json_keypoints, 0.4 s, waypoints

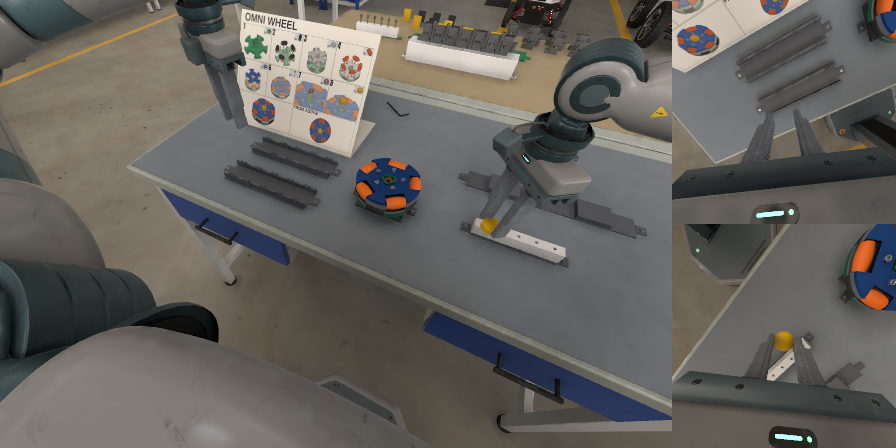R 536 -88 110, -1 -1 -100, 82 57 -1, 34. L 510 475 183, 0 0 -100, -30 -95 0, 35. Base. Camera 122 35 522, 54 27 -80, 45 -89 0
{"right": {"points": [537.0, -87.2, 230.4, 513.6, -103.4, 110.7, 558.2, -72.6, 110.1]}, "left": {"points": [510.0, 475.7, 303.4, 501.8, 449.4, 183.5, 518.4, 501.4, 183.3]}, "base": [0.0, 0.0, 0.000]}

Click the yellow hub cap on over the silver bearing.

{"right": {"points": [577.0, 83.0, 248.0, 558.7, 70.5, 128.0, 595.1, 95.7, 128.0]}, "left": {"points": [509.8, 475.8, 303.4, 501.7, 449.3, 183.5, 518.3, 501.3, 183.3]}}
